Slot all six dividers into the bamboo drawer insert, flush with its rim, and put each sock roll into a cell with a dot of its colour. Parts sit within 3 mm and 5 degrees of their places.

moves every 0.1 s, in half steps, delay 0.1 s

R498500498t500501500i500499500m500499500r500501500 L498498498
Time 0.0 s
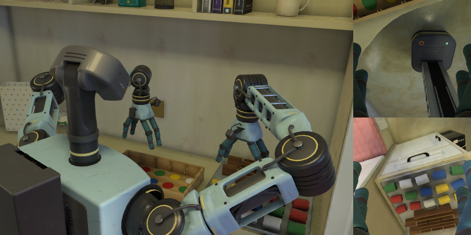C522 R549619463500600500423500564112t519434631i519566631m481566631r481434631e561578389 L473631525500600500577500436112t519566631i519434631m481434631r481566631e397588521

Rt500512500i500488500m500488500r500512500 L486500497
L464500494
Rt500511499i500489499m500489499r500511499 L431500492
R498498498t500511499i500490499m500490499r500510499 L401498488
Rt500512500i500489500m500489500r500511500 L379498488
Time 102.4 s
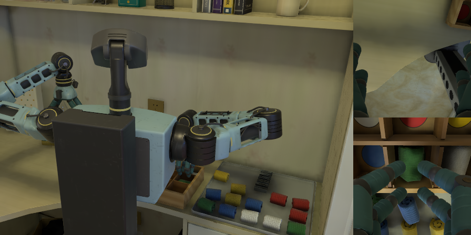C522 R514681553500600500537500593013t519485631i519514631m481514631r481485631e577609513 L395631568500600500597500475112t519566631i519434631m481434631r481566631e341608525

R500538500
R502530498
R500520500
hold
R498504500500502500500
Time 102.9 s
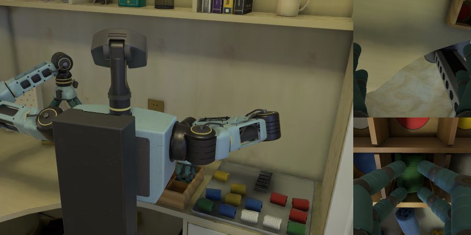C522 R514687553500600500537500593013t519485631i519514631m481514631r481485631e576612514 L395631568500600500597500475112t519566631i519434631m481434631r481566631e341608525

R496504502
R496502502500502500500
R496502502500502500500
R496500502t500501499
hold
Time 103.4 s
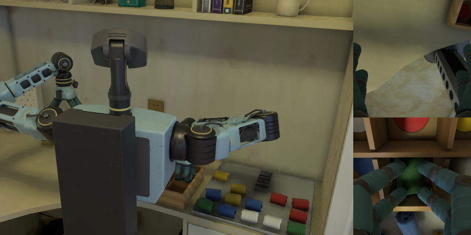C522 R513688554500600500539500592013t519485631i519514631m481514631r481485631e575612515 L395631568500600500597500475112t519566631i519434631m481434631r481566631e341608525

R500498500
R500494498
R502490498
R500488498
R500490498t500500501
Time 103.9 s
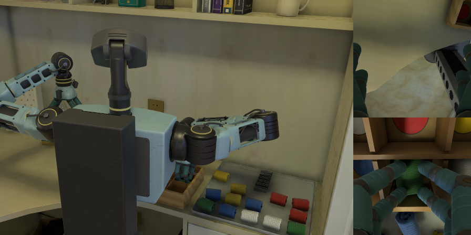C522 R513687554500600500539500592012t519486630i519515631m481514631r481485631e575612515 L395631568500600500597500475112t519566631i519434631m481434631r481566631e341608525

hold
hold
R502498498
hold
hold
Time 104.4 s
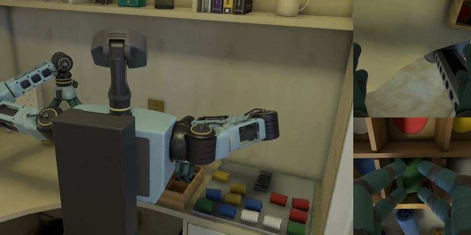C522 R512686554500600500539500592012t519486631i519515631m481514631r481485631e575611515 L395631568500600500597500475112t519566631i519434631m481434631r481566631e341608525

R500480498
R502462496500500498500t500494500i500505500m500505500r500495500
R515450489499496492500t500482500i500517500m500517500r500483500
R531452482497492484500
R548470473492486476500
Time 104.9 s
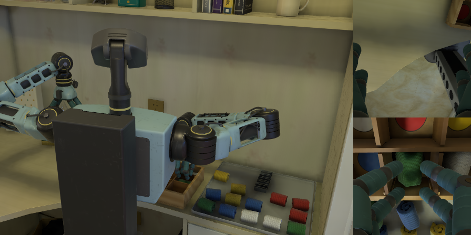C522 R514680553502600499538500593033t519475632i519524632m481523631r481476631e576608514 L395631568500600500597500475112t519566631i519434631m481434631r481566631e341608525

R558490466490484469500e502478496
R566504464490480465500
R568508462490480463500
R568510462490480465500
R566510462490480465500
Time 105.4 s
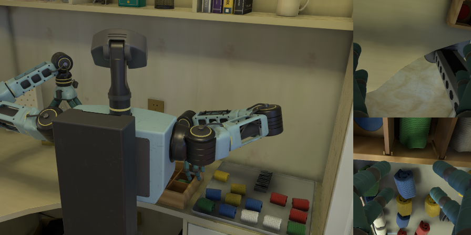C522 R526678547524597495525499597047t519468632i519531631m481531631r481469631e577606512 L395631568500600500597500475112t519566631i519434631m481434631r481566631e341608525

R556510468492484470500
R542508475494488476500
R525504484
R511502491497496492500
hold
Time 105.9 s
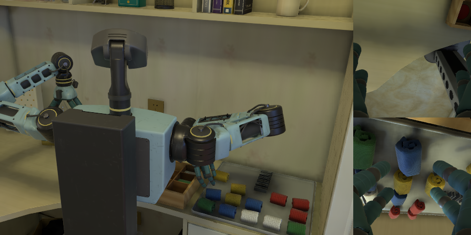C522 R536680541541591494516500599047t519468632i519531631m481531631r481468631e578606511 L395631568500600500597500475112t519566631i519434631m481434631r481566631e341608525

R502500498
hold
hold
R514512495
R528524492
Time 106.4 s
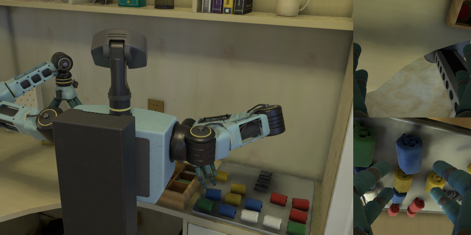C522 R537680541542590494515500599047t519468632i519531631m481531631r481468631e578606511 L395631568500600500597500475112t519566631i519434631m481434631r481566631e341608525

R540536491
R544542491
R534544492e513512481
R522538495e505510492
R510526497e504504498
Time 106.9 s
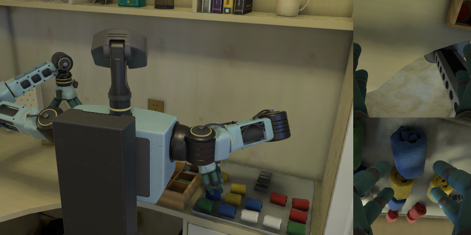C522 R544689540542590493515500599047t519468632i519531631m481531631r481468631e581609507 L395630568500600500597500475112t519566631i519434631m481434631r481566631e341608525

hold
hold
Rt500507500i500494500m500494500r500506500
Rt500502500i500497500m500498500r500503500
Rt500505499i500492499m500492499r500508499
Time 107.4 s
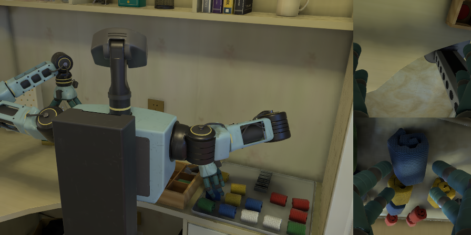C522 R545690540542591494515500599044t519470632i519530632m481528631r481471631e581609507 L395631568500600500597500475112t519566631i519434631m481434631r481566631e341608525

Rt500508498i500487497m500489498r500511498
Ri500486496m500489497r500511497
Rt500511497i500484496m500489497r500511497
R500498498500498500500i500484496
Rt500511498
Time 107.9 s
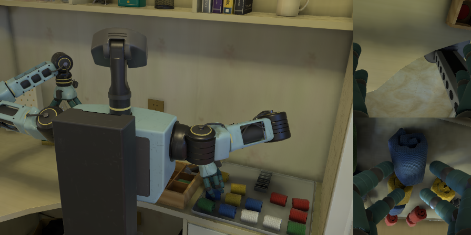C522 R545690540542591494515500599038t519473630i519527631m481515628r481485628e581609507 L395631568500600500597500475112t519566631i519434631m481434631r481566631e341608525

hold
R502500498
hold
R502488498
R500466498
R500432498
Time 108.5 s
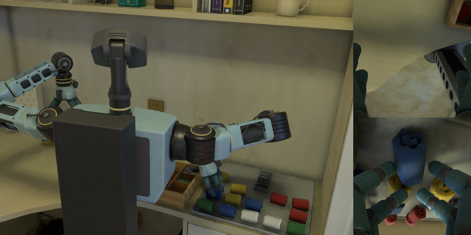C522 R545688540542591494514500599034t519475631i519526631m481513627r481487628e581609506 L395631568500600500597500475112t519566631i519434631m481434631r481566631e341608525

R498402496
R480392495500506500500
R445408490500512500500e478458530
R407436486500520500500e453464571
R381462484500524500500e432474597
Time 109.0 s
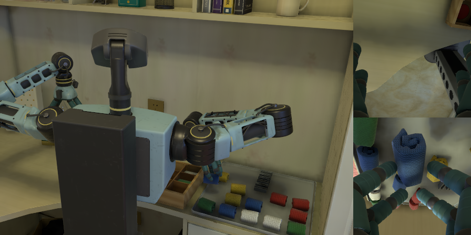C522 R540671539541591493518499598033t519476631i519525630m481513627r481487628e582603504 L395631568500600500597500475112t519566631i519434631m481434631r481566631e341608525

R371480484498526500500e417484606
R371490482498526500500
R387498481498524500500
R415506484500518502500
R445514490500512502500
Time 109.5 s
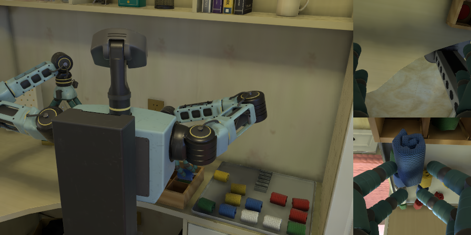C522 R513668536540590485536500593032t519476631i519524630m481513627r481487628e563599526 L395631568500600500597500475112t519566631i519434631m481434631r481566631e341608525

R472520494
R488518495
R496512496
hold
hold
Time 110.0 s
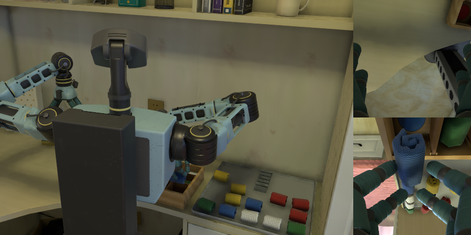C522 R509671535539591484538500592032t519476631i519524630m481513627r481487628e560601529 L395631568500600500597500475112t519566631i519434631m481434631r481566631e341608525

hold
R500516498
R500534498
R502548500
R502552500
R502546498
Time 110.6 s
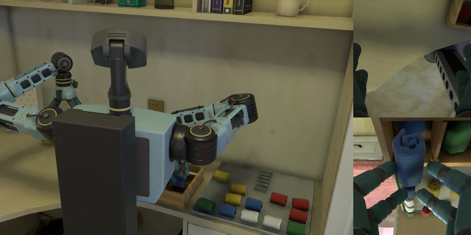C522 R509676536539591483538500592032t519476631i519524630m481513627r481487628e559605530 L395631568500600500597500475112t519566631i519434631m481434631r481566631e341608525

R500536498t500505499i500491498
Rt500502499i500497499
Rt500499500i500501500m500501500r500499500
Rt500497500i500503500m500503500r500497500
Rt500496500i500504500m500505500r500495500
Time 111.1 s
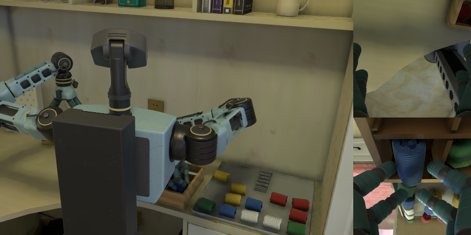C522 R509682536539591484538500592034t519475630i519525630m481513627r481487628e559607531 L395631568500600500597500475112t519566631i519434631m481434631r481566631e341608525

R502500498
Rm500506501r500494501
Rt500500501i500500501m500508502r500492502
Rm500507502r500493502
hold
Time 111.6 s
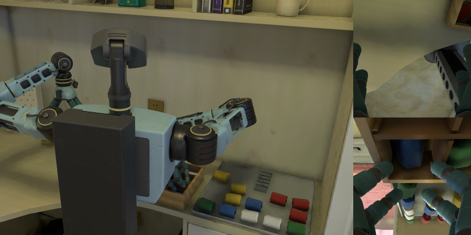C522 R509682536539591484538500592041t519471631i519529631m481522629r481478629e559607531 L395631568500600500597500475112t519566631i519434631m481434631r481566631e341608525

hold
R510480497t500497500i500503500m500505501r500495501
R522464497t500496499m500506501r500494501
R558464494500498500500
R594476490500496500500t500499500m500504501e574476433
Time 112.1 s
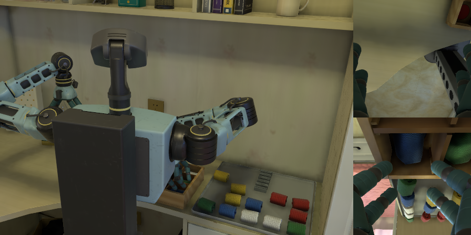C522 R511679536539591484538500592046t519469631i519530631m481529630r481471630e562605528 L395631568500600500597500475112t519566631i519434631m481434631r481566631e341608525

R621492488500494500500r500498501e588482410
R633498487500492500500
R635502487500492498500r500499500
R635504487500492498500
R635504487500492498500
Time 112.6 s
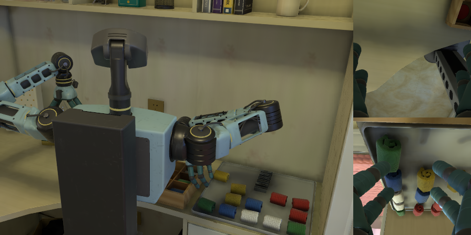C522 R536677534539591486534500594047t519468631i519531631m481531631r481469631e581603506 L395631568500600500597500475112t519566631i519434631m481434631r481566631e341608525

R637504487500492498500
R637504487500492498500
R638506489500492498500
R638506489500492498500
R638506489500492498500
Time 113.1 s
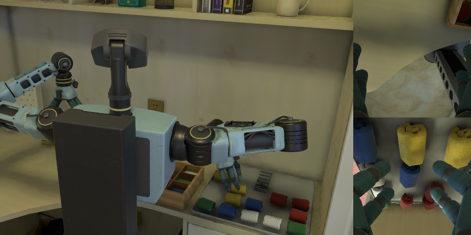C522 R564678532539591488529500596047t519468631i519531631m481531631r481469631e589609478 L395631568500600500597500475112t519566631i519434631m481434631r481566631e341608525

R639504487500492496500
R639504487502492496500
R639504487502492496500
R637504487500492496500
R637504487500492498500
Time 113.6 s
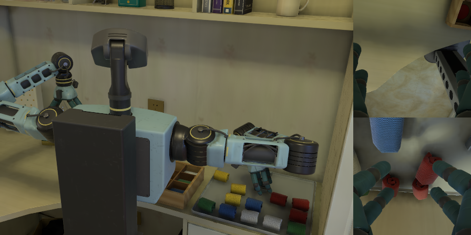C522 R593679530540591490523500597047t519468631i519531631m481531631r481469631e588614461 L395631568500600500597500475112t519566631i519434631m481434631r481566631e341608525

R631502487500492498500
R612502491500492498500
R588502492
R554500494
hold
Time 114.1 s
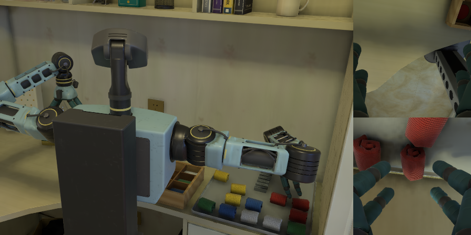C522 R616680528540591492519501598047t519468631i519531631m481531631r481469631e587615458 L396630568500600500597500475112t519566631i519434631m481434631r481566631e341608525

hold
hold
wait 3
R498498500
R496498500
hold
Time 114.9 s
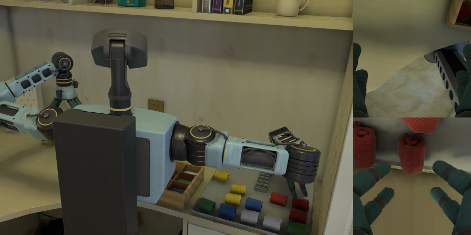C522 R618680528541591492518500598047t519468631i519531631m481531631r481469631e587614458 L395631568500600500597500475112t519566631i519434631m481434631r481566631e341608525

hold
hold
R512510497
R526522496
R538536494502498500500
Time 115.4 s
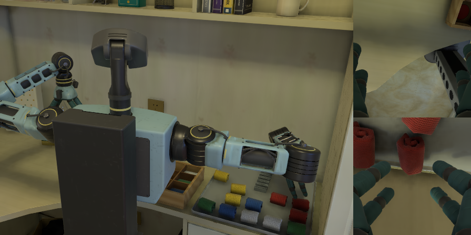C522 R620682528541591492518500598047t519468631i519531631m481531631r481469631e587614458 L395631568500600500597500475112t519566631i519434631m481434631r481566631e341608525

R540542493
R532542494
R520536495
R510522497500500498500
R502510498
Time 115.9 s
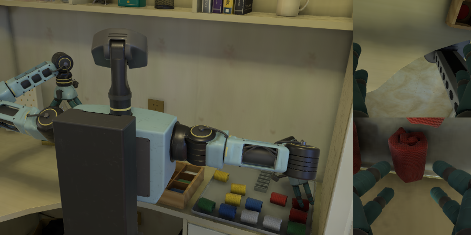C522 R626690527541591493517500598047t519468631i519531631m481531631r481469631e588614460 L396630568500600500597500475112t519566631i519434631m481434631r481566631e341608525

R500502498
Rt500506500i500495500m500494500r500506500
Rt500511500m500490500r500510500
Rt500502500i500498500m500495500r500505500
Rt500498500i500499500m500495500r500505500
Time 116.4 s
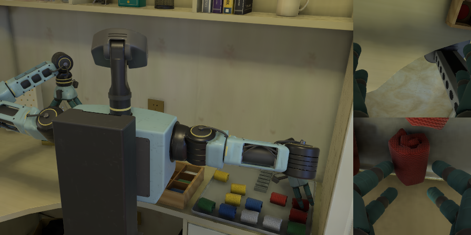C522 R626690527542591493518500598042t519472632i519531632m481525631r481475631e588614461 L395630568500600500597500475112t519566631i519434631m481434631r481566631e341608525

Rt500504499i500495499
Rt500509498i500491498m500493498r500507498
Rt500512497i500486496m500489496r500511496
Ri500485496m500489496
Rt500510498i500484496r500507498
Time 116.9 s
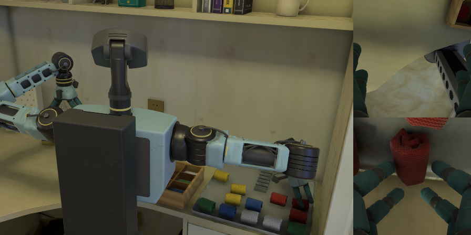C522 R626690527542591493518500598039t519474631i519529631m481514628r481485628e588614461 L395631568500600500597500475112t519566631i519434631m481434631r481566631e341608525

Rm500496499
hold
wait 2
R498476498
R498448498
R498412500
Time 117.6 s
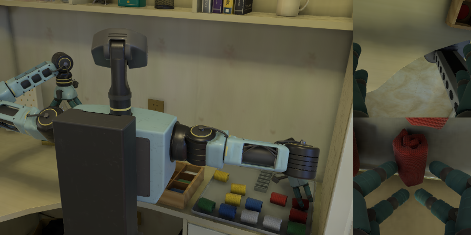C522 R626688527542591493518500598034t519476631i519527631m481511627r481489627e588614459 L396631568500600500597500475112t519566631i519434631m481434631r481566631e341608525

R492392501
R460398509500502500500
R425422517500504500500
R391454525500506500500
R374478530498506500500
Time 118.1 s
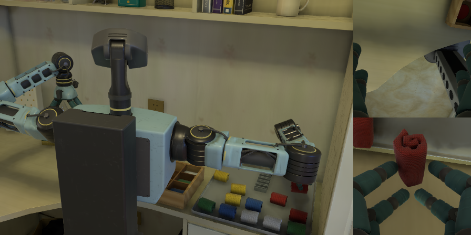C522 R621671529542591493518499598033t519477631i519526630m481511627r481489627e587614457 L396630568500600500597500475112t519566631i519434631m481434631r481566631e341608525

R366492533498506500500
R362496533498506500500
R362498531500508502500
R360498531500508502500e505474584 Le502500500
R360500531500508502500e500470598
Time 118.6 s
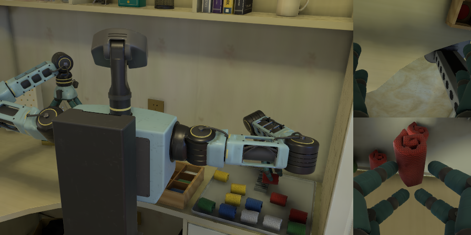C522 R591668536542590491523499597033t519477631i519526630m481511627r481489627e589611470 L395631568500600500597500475112t519566631i519434631m481434631r481566631e341608525

R362498533e493462609
R362498531498506502500t500510498i500486497m500498500r500503500
R362498531500508502500
R362498531500508502500
R362500531500508502500
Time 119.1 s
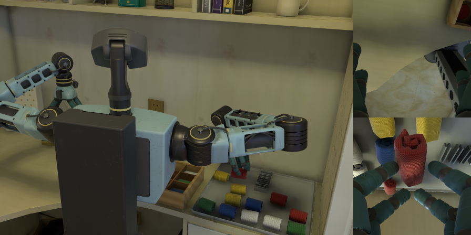C522 R562668544541590489528499596032t519478631i519526631m481509627r481491627e586604493 L395631568500600500597500475112t519566631i519434631m481434631r481566631e341608525

R360500531500508502500t500506498i500489497m500502501r500497501
R360500531t500504499i500491498m500505502r500495502e430486623
R360500531500506502500t500503499i500494499m500507502r500493502e419488618
R360498531500506502500m500506502r500494502e411492610
R360500531500508502500t500504499i500493499m500502501r500497501e402500603
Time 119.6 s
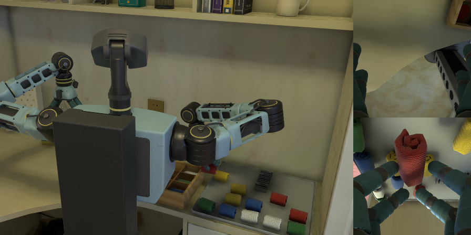C522 R534667551541590487533499595032t519477631i519526631m481514629r481486629e572601519 L395631568500600500597500475112t519566631i519434631m481434631r481566631e341608525

R362500531500508502500t500507498i500489497m500497499r500503499e394488591
R366500529500508502500t500508498i500486497m500494498r500506498e387484580
R374500528i500486496e392488565
R399504521502504502500e411500548
R429512515502504502500i500488497m500499500r500500499e436508532
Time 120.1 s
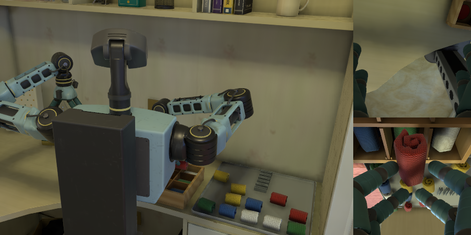C522 R506667558540590484537500593032t519477631i519526631m481510628r481490628e550599535 L395631568500600500597500475112t519566631i519434631m481434631r481566631e341608525

R460518507t500507499i500490498m500502501r500498501
R482520503t500506499i500491498m500503501r500497501
R494516498500500502500t500505499m500503501r500497501
R498508498t500504499i500493498m500504501r500496501
Ri500494499m500504501r500496501
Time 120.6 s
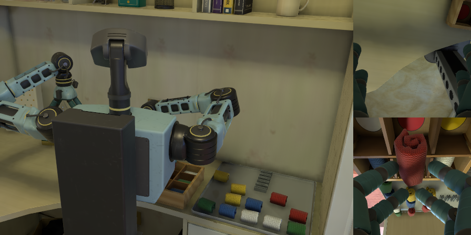C522 R499670559539590484539500592032t519478631i519526631m481512629r481487629e545601537 L395631568500600500597500475112t519566631i519434631m481434631r481566631e341608525

Rt500504499
Rt500505499i500492498m500501500r500499500
Rt500506498i500489497m500497499r500503499
Rt500507498i500487497m500496499r500504499
Rm500496499r500504499
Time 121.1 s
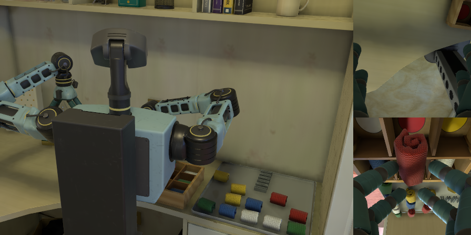C522 R499671559539591484538500592033t519478631i519526631m481513629r481486629e545601537 L395631568500600500597500475112t519566631i519434631m481434631r481566631e341608525

R504500496
Ri500489497m500499500r500501500
Rt500506498i500490497m500501500r500499500
Rt500505499i500491498m500502501r500498501
R502498498i500492498m500503501r500497501
Ri500491498
Rm500501500r500499500
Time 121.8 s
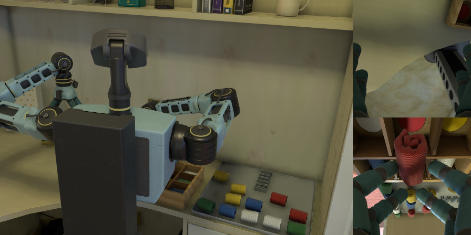C522 R499671559539591484538500592033t519477631i519526631m481513629r481486629e545601537 L395631568500600500597500475112t519566631i519434631m481434631r481566631e341608525

R502508498
R502526496
R502542496
R500550496
R500548496
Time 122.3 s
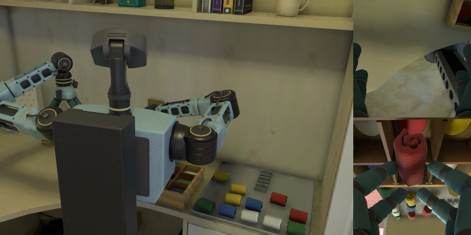C522 R499676559539590484539500592033t519477631i519526631m481514629r481486629e545604538 L395631568500600500597500475112t519566631i519434631m481434631r481566631e341608525

R500540498t500506499i500490498m500499500r500501500
R502528498t500503499i500495499
Rt500500499i500501500m500501500r500499500
R502506498t500498500i500502500m500503500r500497500
Rt500496500i500504500m500505500r500495500
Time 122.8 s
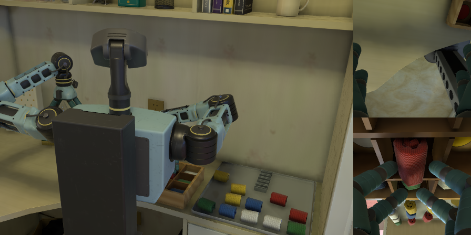C522 R499682559539591484538500592036t519476631i519528631m481514629r481485629e544607538 L395631568500600500597500475112t519566631i519434631m481434631r481566631e341608525

Rt500494500i500506500m500511501r500489501
Rm500512502r500489502
Rt500498500r500491502
Rm500506501r500494501
Ri500505500
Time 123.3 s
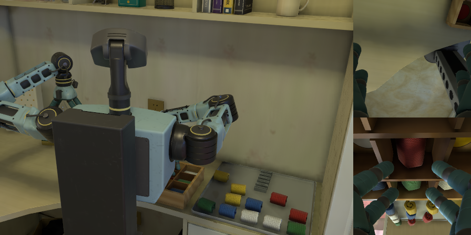C522 R499682559539591484538500592042t519472631i519530631m481527631r481473631e544607538 L395631568500600500597500475112t519566631i519434631m481434631r481566631e341608525

hold
Ri500506500
Ri500506500m500501500
Rt500498500i500507500
hold
R504496498t500495500i500510500m500503500r500497500
R512480503t500494501i500511501
R527462510496502502500i500511501
R562466526490504505500i500506500
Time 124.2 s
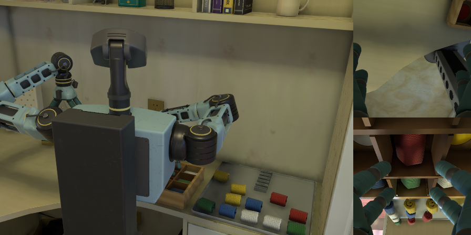C522 R501679560539591483539500592056t519467631i519539631m481531631r481469631e546606538 L395631568500600500597500475112t519566631i519434631m481434631r481566631e341608525

R597478542482504507500t500501500i500494500e552488475
R622494552479506509500i500491500
R632502558479506511500t500502499
R636506559479506511500
R636506559479506509500t500501500
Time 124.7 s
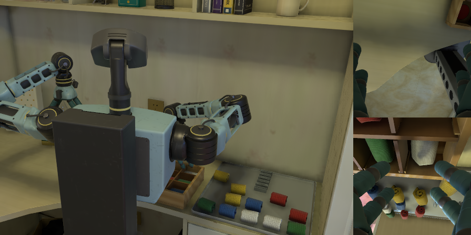C522 R524677570531590469542517589048t519468631i519533631m481531631r481469631e556606533 L395631568500600500597500475112t519566631i519434631m481434631r481566631e341608525

R636506559477506510500
R632506556479506509500
R613506549482506507500
R589504536486504505500
R553502521
